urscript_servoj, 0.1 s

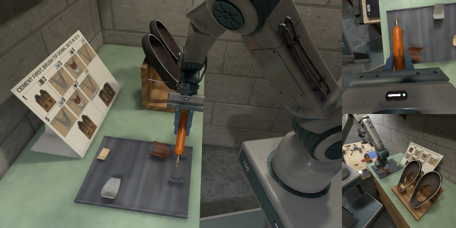R joints 5 39 -56 127 58 70 7, 345 -198 124, 17 47 -87, 95 -32 1, 25. Torso joints 555. Camera 501 311 665, -17 -73 -66, -98 19 4
servoj([0.0851, 0.6799, -0.9705, 2.2248, 1.0203, 1.2260, 0.1252])
rq_move(197)
set_torso([0.555])

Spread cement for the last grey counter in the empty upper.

servoj([0.0243, 0.6201, -1.1022, 2.1828, 0.9115, 1.1744, 0.1922])
rq_move(255)
